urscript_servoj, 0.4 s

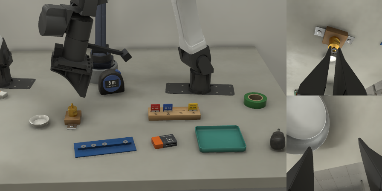R joints 1 27 73 82 91 0, 399 -295 117, -3 -1 -100, -2 100 -1, 75. L joints 57 15 97 54 85 -19, 253 -3 79, 6 -26 -96, 97 23 0, 11. Camera 1322 244 639, -88 -8 -47, -8 100 -1
servoj([0.0213, 0.4666, 1.2685, 1.4347, 1.5829, 0.0025]) # right
rq_move(0) # right
servoj([1.0026, 0.2596, 1.6848, 0.9422, 1.4832, -0.3296]) # left
rq_move(218) # left

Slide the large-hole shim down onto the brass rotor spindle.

servoj([1.0160, 0.2597, 1.6878, 0.9330, 1.4904, -0.3101]) # left
rq_move(232) # left
